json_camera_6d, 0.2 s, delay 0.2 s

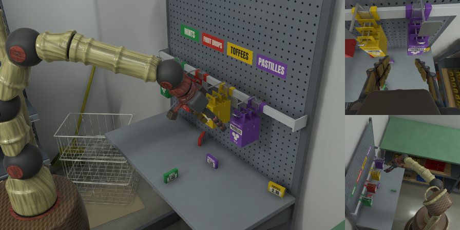R 137 22 1224, 53 49 69, 57 40 -72, 74. Base. Camera 924, -4 -86 -51
{"arm": {"position": [0.137, 0.022, 1.224], "rotation": [0.635, -0.769, 0.067, 0.566, 0.405, -0.718], "gripper": 0.074}, "base": [0.000, 0.000, 0.000]}

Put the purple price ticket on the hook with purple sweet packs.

{"arm": {"position": [0.122, 0.079, 1.307], "rotation": [0.574, -0.819, -0.009, 0.564, 0.403, -0.721], "gripper": 0.074}, "base": [0.000, 0.000, 0.000]}
